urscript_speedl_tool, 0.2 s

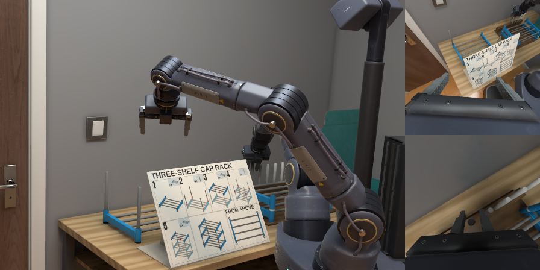R 248 540 2307, -9 82 56, 99 0 16, 32. L -92 254 1490, -5 76 65, 100 0 8, 110. Base. Camera 677, 1 17 98, 100 -6 0

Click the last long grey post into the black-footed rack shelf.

speedl(in_tool([0.000, 0.000, 0.000, 0.00, 0.00, 0.00]), a=5) # right
rq_move(255) # right
speedl(in_tool([0.000, 0.000, 0.000, 0.00, 0.00, 0.00]), a=5) # left
rq_move(0) # left
set_base([0.000, 0.000, 0.00])
